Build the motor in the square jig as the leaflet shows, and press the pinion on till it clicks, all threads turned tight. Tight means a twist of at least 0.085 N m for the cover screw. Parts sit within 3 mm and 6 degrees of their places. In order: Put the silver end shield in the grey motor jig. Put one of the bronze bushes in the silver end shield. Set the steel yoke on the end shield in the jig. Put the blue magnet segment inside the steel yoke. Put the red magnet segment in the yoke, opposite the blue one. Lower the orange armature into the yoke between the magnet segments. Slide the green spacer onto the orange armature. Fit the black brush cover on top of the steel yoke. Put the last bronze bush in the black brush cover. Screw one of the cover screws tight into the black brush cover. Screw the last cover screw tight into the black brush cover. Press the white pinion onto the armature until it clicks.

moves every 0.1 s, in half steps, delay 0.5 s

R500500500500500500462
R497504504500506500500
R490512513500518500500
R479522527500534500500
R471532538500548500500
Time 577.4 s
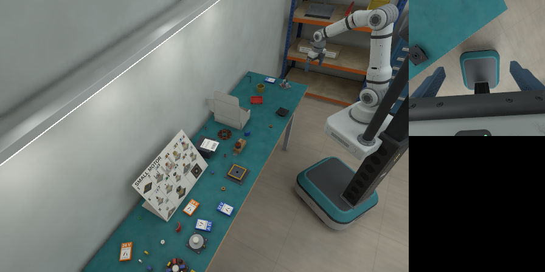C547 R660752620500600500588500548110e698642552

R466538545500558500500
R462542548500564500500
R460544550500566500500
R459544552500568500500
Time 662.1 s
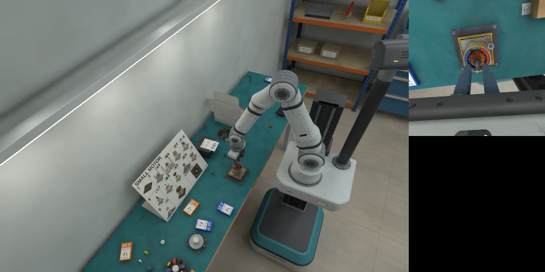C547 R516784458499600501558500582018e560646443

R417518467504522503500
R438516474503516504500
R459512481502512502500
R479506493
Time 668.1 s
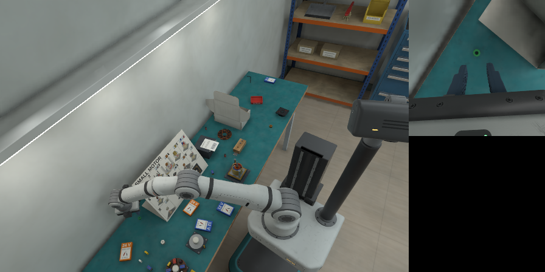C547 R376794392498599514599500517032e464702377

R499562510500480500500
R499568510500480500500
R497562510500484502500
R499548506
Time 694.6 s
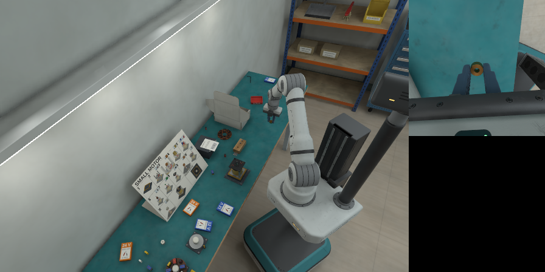C547 R580799549499600500585501447021e584677484

R435478410
R435480408
R435482408
R435482410
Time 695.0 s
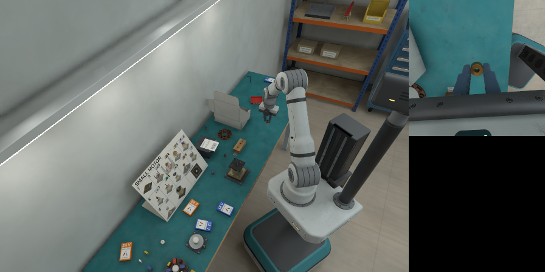C547 R570786535500600501585501447021e579663471

R435482410
R435482410
R437482408
R435482410
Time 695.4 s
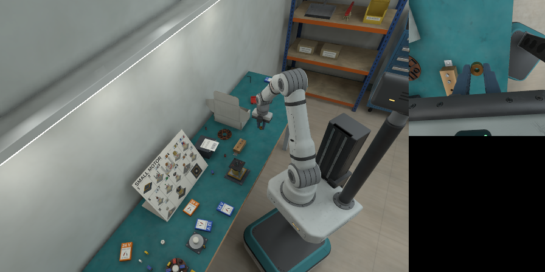C547 R557781516500600501585501447021e573654458

R435484410
R435484410
R435486408
R435488410
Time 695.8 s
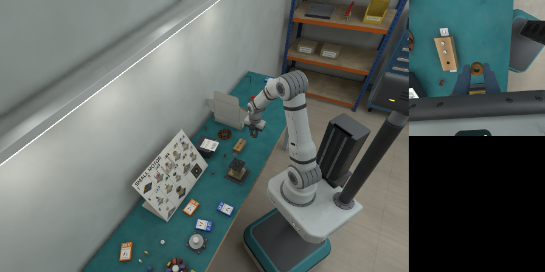C547 R543777497500600501585501447021e568647445

R438492416
R446498427
R459506447
R473512465
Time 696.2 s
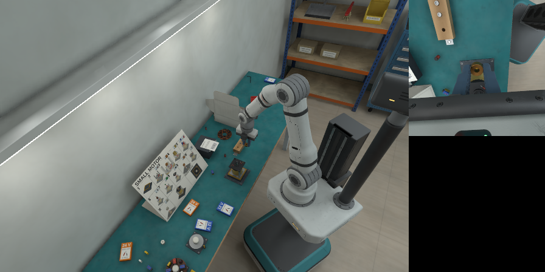C547 R530774478500600501585501447021e565643433

R488510484
R495504495500500500500
hold
hold
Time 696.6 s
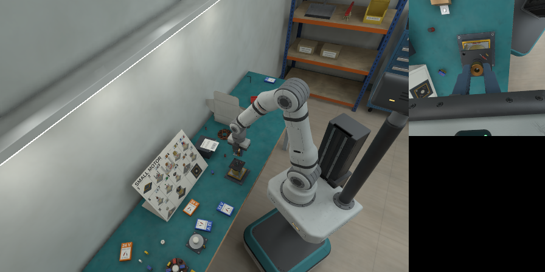C547 R518773461500600501585501447021e563642424

R502512502
R502526500498500500500
R502532500
R500532500
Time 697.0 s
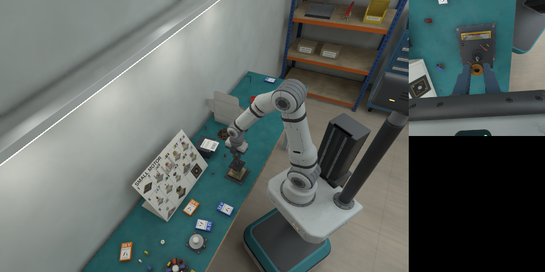C547 R516775458500600500585501447021e560642424

R500536500
R500540500
R500538500
R500528500
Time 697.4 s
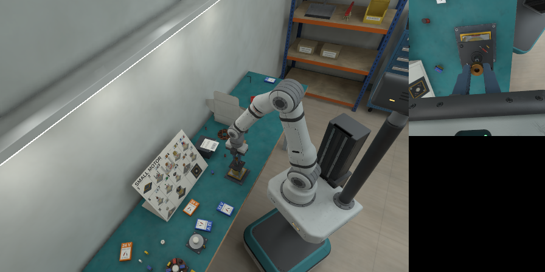C547 R516778458500600499585500447021e558643425

R500516500
hold
hold
R500500500500500500510
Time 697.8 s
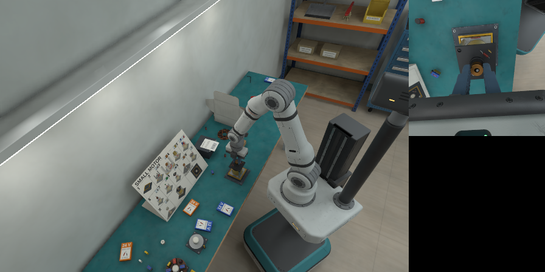C547 R516786458500600499585500447021e553646430

hold
hold
hold
hold
hold
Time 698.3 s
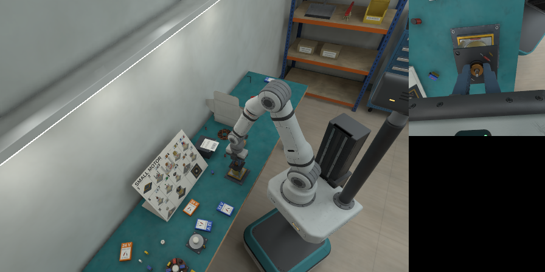C547 R516789458499600499585500447021e550648432

R500480500
R500462500
R501454504500494500500
R501460510500484500500
R503472522500468500500
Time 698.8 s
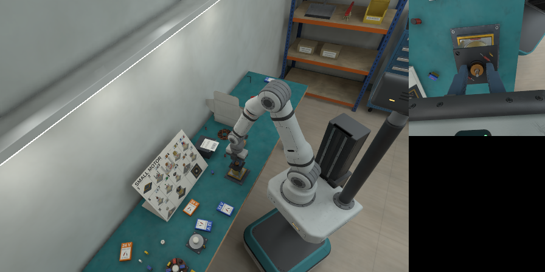C547 R516789458499600499585500447031e550648432

R506482531500454500487
R507492539500442500500
R506498546500434500500
R508502547500430500500
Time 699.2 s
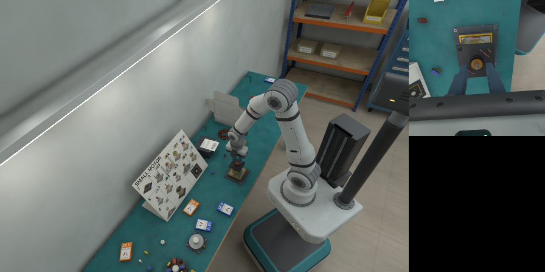C547 R516782459499600499586500449031e554645429

R508504547500430500500
R508506545500430500500
R508508545502430500500
R508510547502430500500
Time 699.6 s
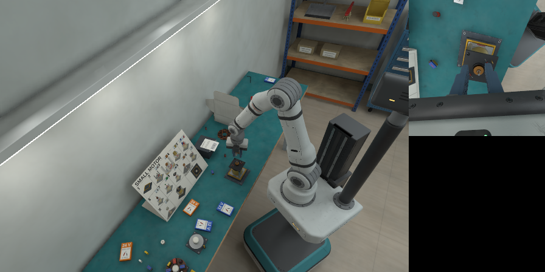C547 R517778465499600499598501482022e558644429

R508510547500430500500
R508510545500430500500
R506510546500430502500
R508512545500430500500
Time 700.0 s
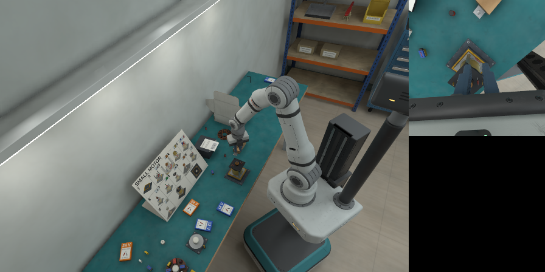C547 R519779475500600499595501532018e557646434

R508512547500430500500
R508514547500430500500
R508514547502430500500
R508514545502430500500
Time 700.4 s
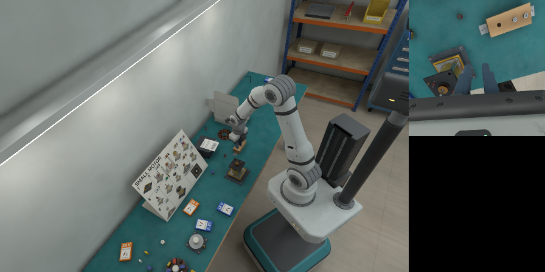C547 R521781485500600499568501573018e556649441

R508516545500430500500
R508518545500430500500
R508520547500430502500
R506522544500434502500
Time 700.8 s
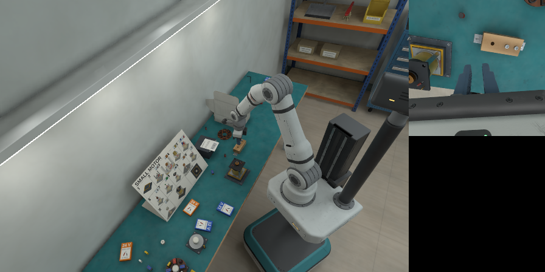C547 R522784495500600499524501597018e555652447

R507526537500442500500
R504526528502458500500
R502524518502472500500
R503516508
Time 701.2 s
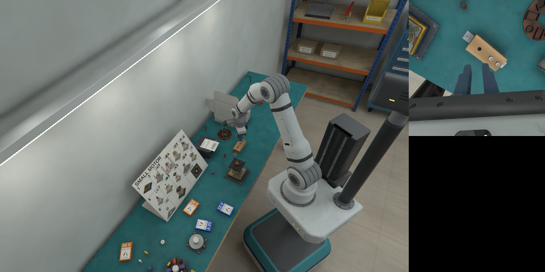C547 R524788504500600499474501597018e555656454

R502506502500496500500
hold
hold
R500514500
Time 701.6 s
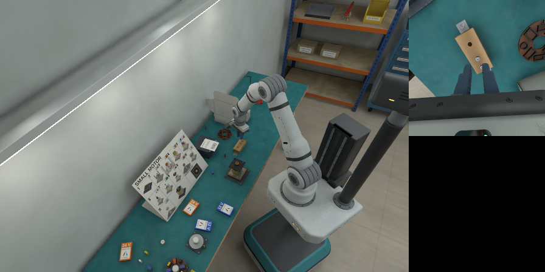C547 R525793511500600500441500581018e554661461

R500530500
R500548500
R500554500
R502548498
R502532500
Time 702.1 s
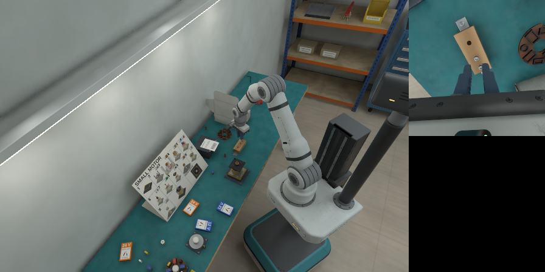C547 R526794512500600500438500579018e553662463

R500516500
hold
hold
R500500500500500500482
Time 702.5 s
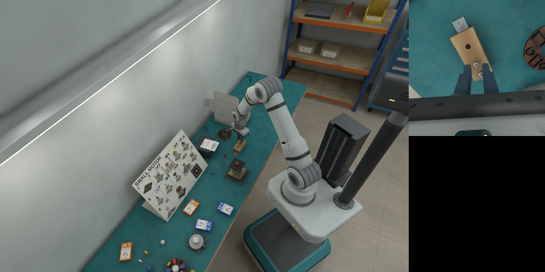C547 R526803512500600500438500579018e551667467

hold
hold
R500498500
hold
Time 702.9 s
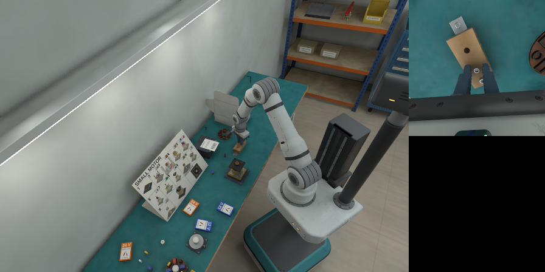C547 R526807512500600500438500579018e550670469

hold
hold
hold
R500482500
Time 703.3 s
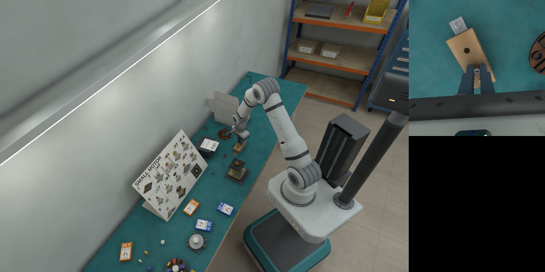C547 R526808512500600500438500579009e550670469

R500462498
R499438490500494500500
R495424478500484500500
R488418459500466500500
R482424440500450500500
R478442424500440500500
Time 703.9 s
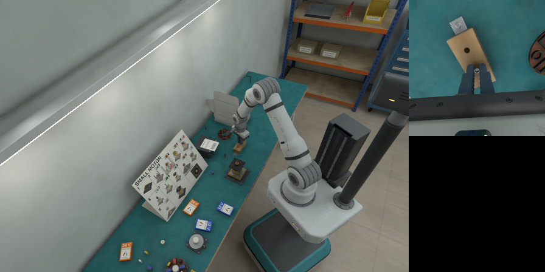C547 R526806512500600500438500579009e550669469

R477458418500436500500
R477470418498434500500
R477478420498434500500
R477484420498436500500
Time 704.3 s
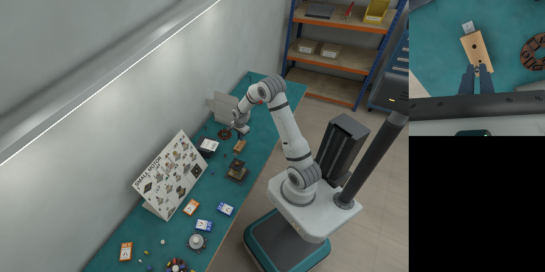C547 R525792507500600500429500571009e554660459

R477488420500436500500
R480494426500442500500
R483502436498450500500
R488512455498464500500
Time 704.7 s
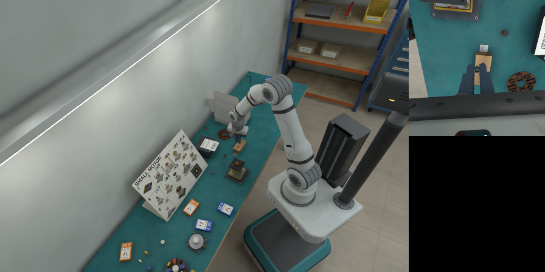C547 R520782491500600501405500533009e555651445

R492518473498478500500
R496514486500490500500
hold
R500500500
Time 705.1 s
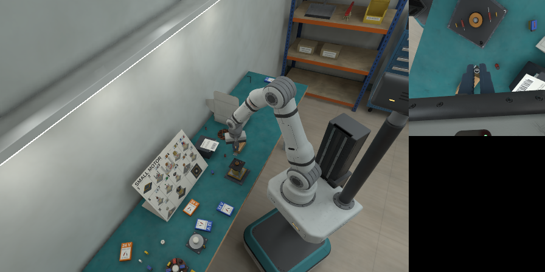C547 R515779475500600501401500488009e555647435

hold
R500502502
R500512500
R502524500498500500500
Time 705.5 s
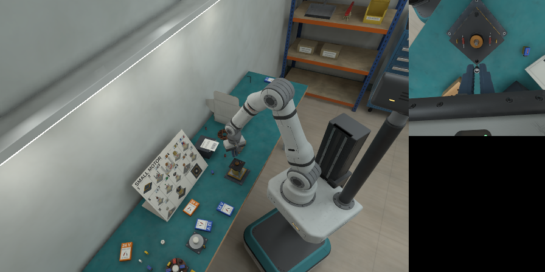C547 R513782468500600500405500469009e553647433

R502530500
R500526500
R500514500
R500504500
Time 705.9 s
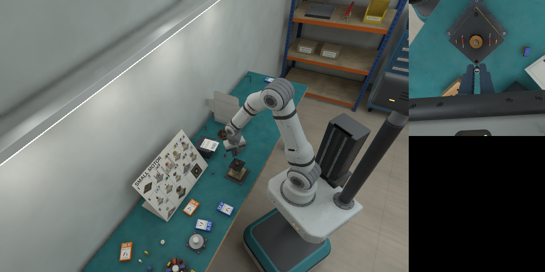C547 R513782468500600500405500469009e553647433

hold
hold
R500504500
R500508500
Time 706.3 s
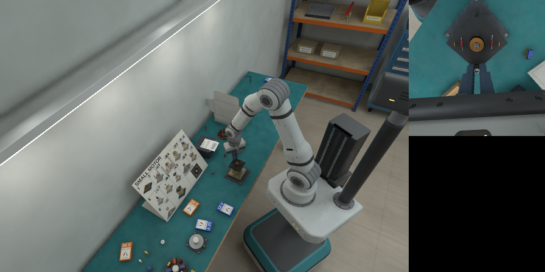C547 R514788468500600499405500469009e549650437

R500508500
R500504500500506500500
R500502500500546500500
R500504500500588500500
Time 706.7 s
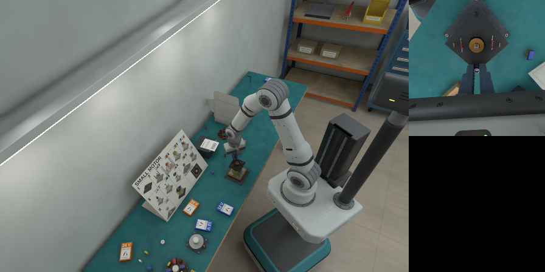C547 R514788468500600499405500469009e549650437

R500504500502612500500
R500504500502616500500
R500504500500616500500
R500504500500618500500
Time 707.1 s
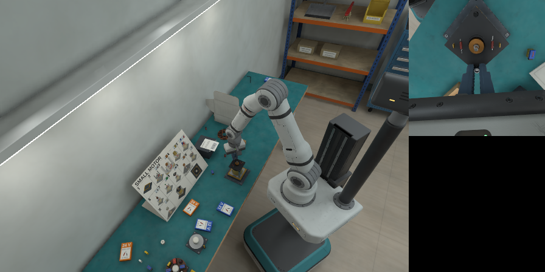C547 R514789468500600499404500474008e548650438

R500504500500618500500
R500504500500616500500
R500504500500616500500
R500502498500618500500
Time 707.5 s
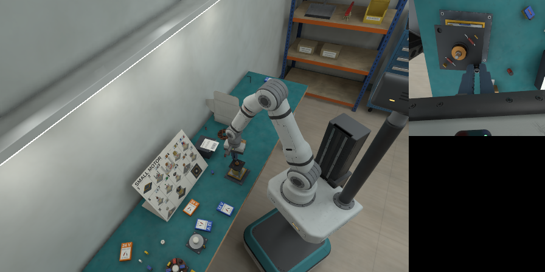C547 R514789468499600500412499548008e548650437

R500504498500618500500
R500504498500618500500
R500504498500616500500
R500504498500616500500
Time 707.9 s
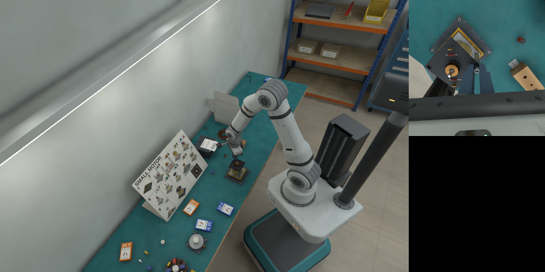C547 R514789468499600500476499597008e548650437

R500504498500618500500
R500504498500618500500
R500504498500616500500
R500504498500616500500
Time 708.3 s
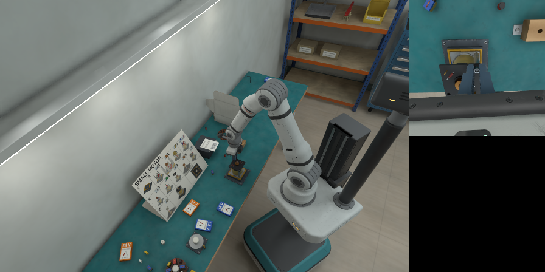C547 R514789468500600501556500583008e548650437

R500504498500618500500
R500504498500618500500
R500504498500618500500
R500504500500616500500
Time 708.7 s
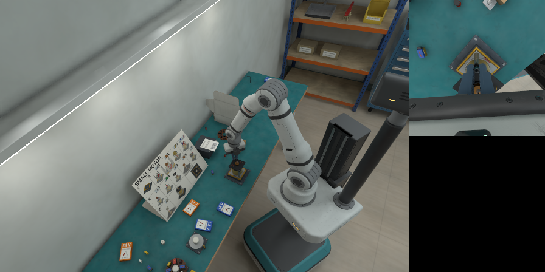C547 R514789468500600501599500515008e548650437

R500504500500616500500
R500504500500618500500
R500504500500618500500
R500504500500610500500
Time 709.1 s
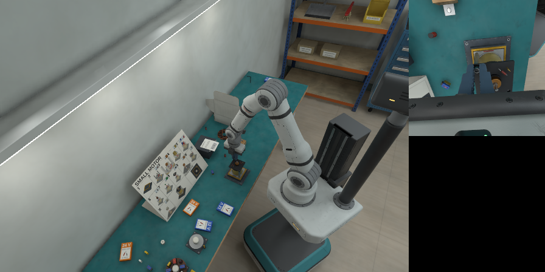C547 R514789468500600500578500437008e548650438

R500504500500570500500
R500502500500530500500
hold
hold
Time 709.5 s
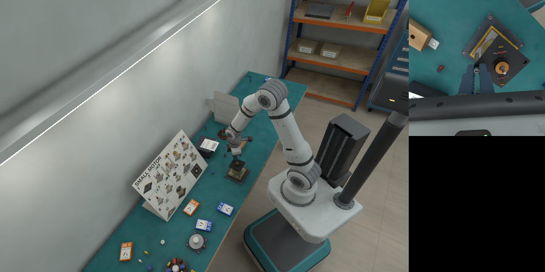C547 R514789468500600500507500400008e548650438

R500502500500500500510
R500502500500500500506
hold
hold
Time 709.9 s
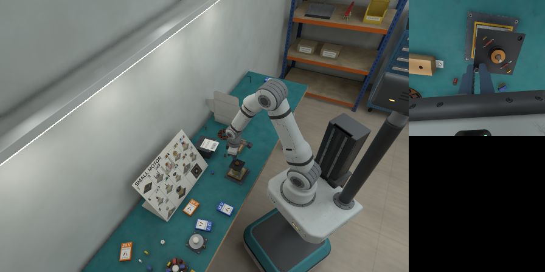C547 R514789468500600500465499406008e548650438

R500500500500492500500
R500500498500454500500
R498500498500412500500
R498500500500390500500
R500500500500384500500
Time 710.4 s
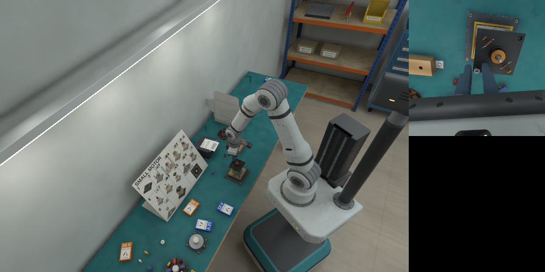C547 R514790468500600499465499406014e548651438

R500500500500384500500
R500500500500384500500
R500500500500384500500
R500500500500384500500
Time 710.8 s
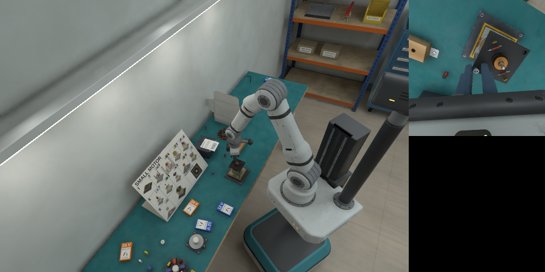C547 R514790468500600500506500400014e548651438

R500500500498384500500
R500500500498384500500
R500500500500384500500
R500498500500384500500
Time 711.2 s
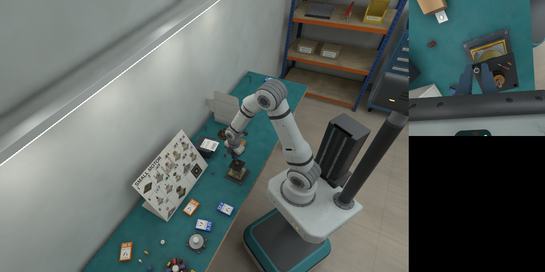C547 R514790468500600500578500437014e548651438

R500498500500384500500
R500500500500386500500
R500502500500386500500
R500500500500384500500
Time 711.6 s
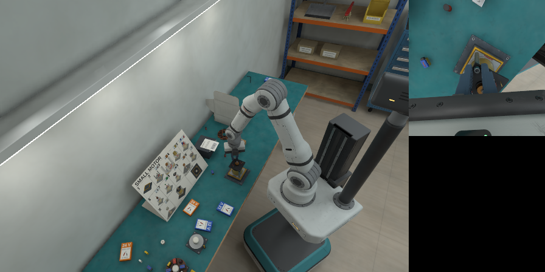C547 R514790468500600500599500515014e548651438

R500500500500384500500
R500500500500384500500
R500500500500384500500
R500500500500384500500
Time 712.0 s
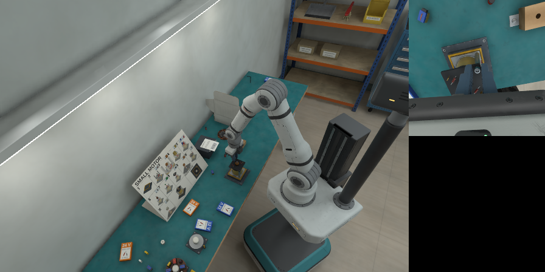C547 R514790468500600500557500582014e548650438

R500500500500384500500
R500500500500384500500
R500498500500384500500
R502498500500384500500
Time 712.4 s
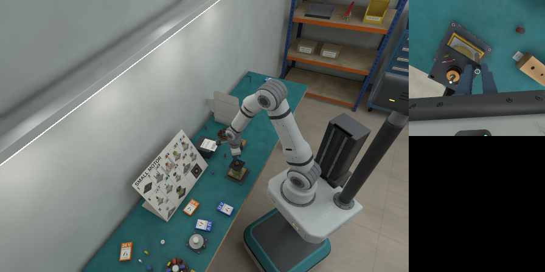C547 R513790468499600500477499597014e548650438

R500500500500384500500
R500500500500392500500
R500500500500430500500
hold
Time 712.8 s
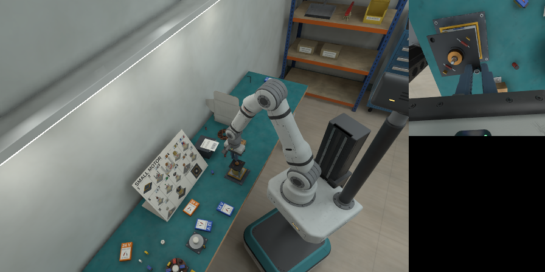C547 R513790468499600500413499549014e548651438

hold
R500500500500500500486
hold
hold
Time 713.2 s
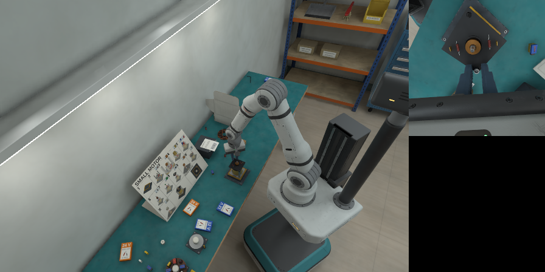C547 R513790468500600500404500474014e548651438

hold
R500500500500508500500
R500500500500546500500
R500500500500588500500
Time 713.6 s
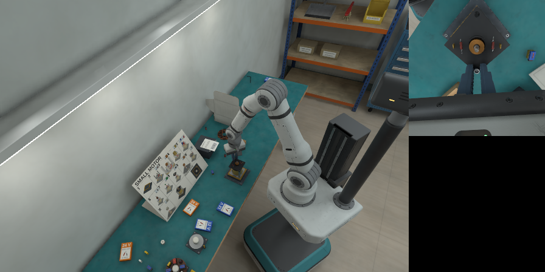C547 R514790468500600500405500469010e548650438

R500500500500612500500
R500500500500616500500
R500500500500616500500
R500500500500614500500
